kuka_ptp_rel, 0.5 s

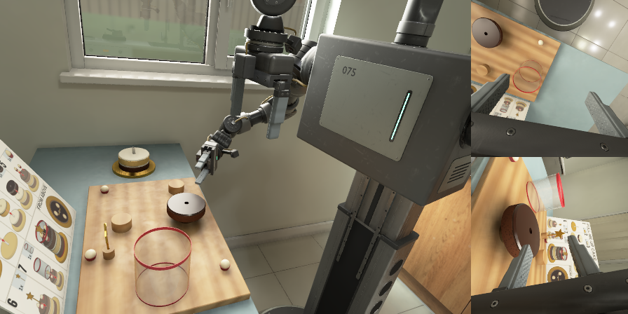R joints -46 40 24 110 -34 32 116, 313 -387 137, 73 66 -17, 13 12 99, 52. L joints 149 -9 -119 106 -33 46 -146, 383 -53 449, 0 0 -100, 0 100 0, 110. Torso joints 833. Base. Camera 695 352 615, -52 -74 -43, -84 52 12

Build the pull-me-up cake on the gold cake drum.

R: PTP_REL {A1 2.17, A2 -0.28, A3 -3.02, A4 -3.28, A5 -0.11, A6 0.79, A7 -2.52}
R: GRIP(66.1)
L: PTP_REL {A1 -0.04, A2 -0.05, A3 -0.05, A4 -0.11, A5 0.00, A6 0.05, A7 -0.06}
